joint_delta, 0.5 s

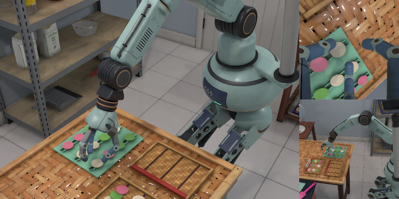R joints -13 38 82 1 23 52, 643 171 74, 41 15 -90, 71 -67 22, 50, tips 0 -33 147, 28 17 146, -29 16 146. Torso joints 172. Base. Camera 929 944 853, -43 -69 -58, -85 53 0

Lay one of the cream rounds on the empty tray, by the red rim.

R501511501507487488501t500500500i500500500m500500500 B500500500
